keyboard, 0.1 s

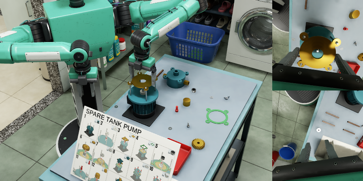R -244 864 1099, 0 100 0, 100 0 -1, 42. L -5 905 1247, 0 100 1, 85 0 -52, 104. Base. Camera 1123, -2 61 79, 100 4 0

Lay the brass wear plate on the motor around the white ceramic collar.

L> f3 w1 x10
